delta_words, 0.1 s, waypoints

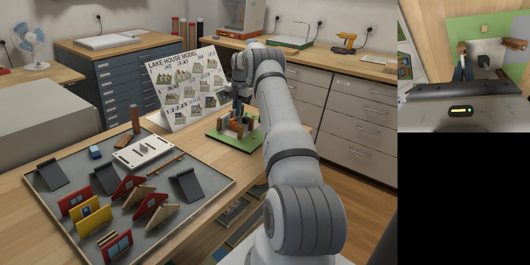R 168 537 1052, -1 100 0, 77 0 -64, 5. Base. Camera 585, 0 52 85, 100 -1 0

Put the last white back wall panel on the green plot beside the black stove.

R up 1 tipaway 0 open 12 B499500500
